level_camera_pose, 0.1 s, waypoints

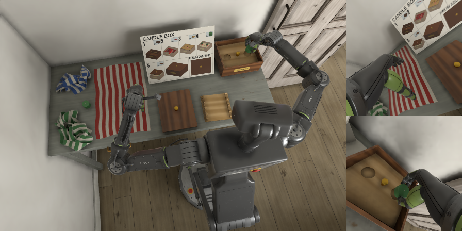R 449 1109 875, -1 100 2, -33 -2 95, 37, tips 15 19 124, 24 71 125, 6 72 125, -10 43 56, -22 42 51. L -179 1009 483, 0 100 0, 18 0 -98, 96, tips 15 12 123, 21 -106 124, 4 -106 125, -13 -107 122, -28 -104 102. Base. Camera 2052, -2 93 36, 100 2 0
R612777469499600502467498595037t500500500i500500500m500500500r500500500l500500500 L455752371500600500518500402096t500500500i500500500m500500500r500500500l500500500 B500500500

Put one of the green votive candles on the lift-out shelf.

R613782470500600502468498595023t501514497i499491498m501493498l501500500 B501499500
